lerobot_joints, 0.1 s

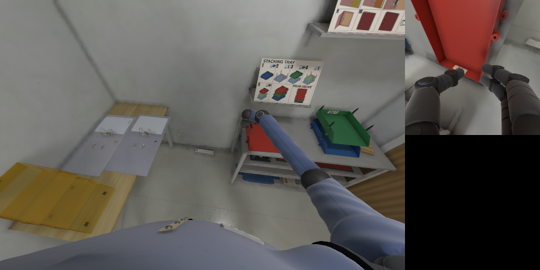R joints 38 26 -42 79 -39 -77 -28, 969 -280 152, 50 -34 -80, -5 91 -42, 35, tips 0 -30 177, 15 29 178, -15 28 178. Torso joints 926. Base. Camera 133 5 976, 62 10 -78, 15 -99 0
{"j1.pos": 38.2, "j2.pos": 25.9, "j3.pos": -41.6, "j4.pos": 79.5, "j5.pos": -38.8, "j6.pos": -77.4, "j7.pos": -28.0, "grip.pos": 23, "thumb_x.pos": 0.0, "thumb_y.pos": -29.5, "thumb_z.pos": 176.9, "index_x.pos": 15.2, "index_y.pos": 28.6, "index_z.pos": 178.4, "middle_x.pos": -15.2, "middle_y.pos": 28.2, "middle_z.pos": 178.4, "t1.pos": 926.5, "forward.pos": 0.0, "left.pos": 0.0, "turn_left.pos": 0.0}

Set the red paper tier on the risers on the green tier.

{"j1.pos": 38.9, "j2.pos": 26.1, "j3.pos": -43.7, "j4.pos": 78.0, "j5.pos": -37.2, "j6.pos": -75.9, "j7.pos": -27.9, "grip.pos": 23, "thumb_x.pos": 0.0, "thumb_y.pos": -29.6, "thumb_z.pos": 176.9, "index_x.pos": 15.2, "index_y.pos": 28.7, "index_z.pos": 178.4, "middle_x.pos": -15.2, "middle_y.pos": 28.7, "middle_z.pos": 178.7, "t1.pos": 926.5, "forward.pos": 0.0, "left.pos": 0.0, "turn_left.pos": 0.0}
